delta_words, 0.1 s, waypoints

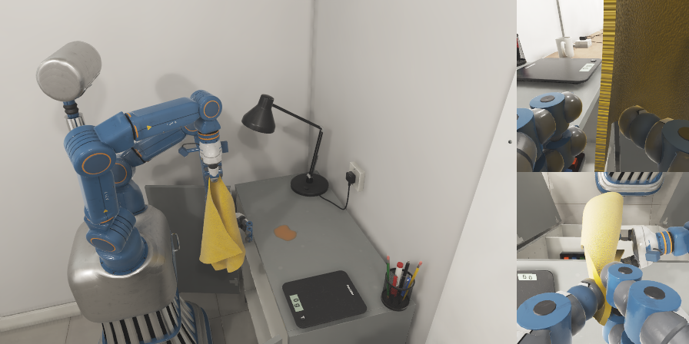R -155 598 947, 0 100 0, -20 0 98, 0, tips 0 -9 117, 15 8 119, -17 7 119. L -95 886 988, 46 8 -88, -88 0 -47, 25, tips 0 23 116, 15 -24 118, -15 -24 118. Camera 1760, -2 53 85, 100 4 0

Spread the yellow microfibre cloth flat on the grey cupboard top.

R down 1 away 1t500511492i499493496m502493497 L close 11t500494500i500506500m500506500
